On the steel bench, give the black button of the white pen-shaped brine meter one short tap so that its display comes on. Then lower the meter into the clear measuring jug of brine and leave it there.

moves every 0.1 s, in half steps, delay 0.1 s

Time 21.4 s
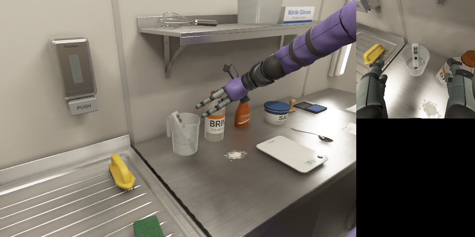C525 R524574447431560541551500586126t518426647i518574647m482574646r482426647e596497354

done
